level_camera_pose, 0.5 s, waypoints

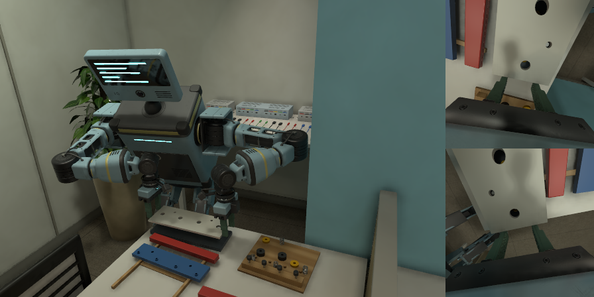R -305 726 1141, -3 100 2, -40 0 -91, 50. L -14 728 1011, 4 100 -2, 40 0 92, 50. Base. Camera 1547, -2 38 92, 100 5 0
R424681535497600502460500409050 L497682503504600498540500592050 B500500500

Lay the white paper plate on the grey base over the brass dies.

R426683535500600500460500408050 L495684504501600500540500592050
